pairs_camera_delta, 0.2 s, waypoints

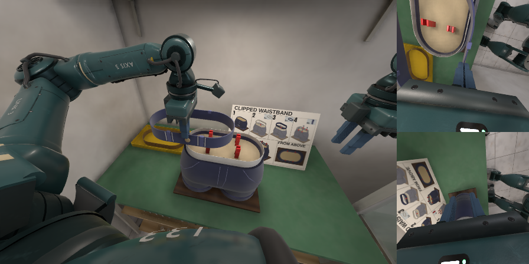R 388 33 356, -1 77 63, -21 62 -76, 32. L -39 4 395, -1 77 64, -22 62 -75, 1. Base. Head 25 40. Camera 611, 0 -77 -64

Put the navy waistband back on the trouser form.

R: position x=+0 y=-1 z=+0 rotation rx=+0.3 ry=-0.2 rz=+0.3 | L: position x=+94 y=+16 z=-12 rotation rx=+0.4 ry=+0.1 rz=-0.1 grip=-1 | base forward=+0 left=+0 turn_left=+0.0 | head pan=-0.1 tilt=+0.0
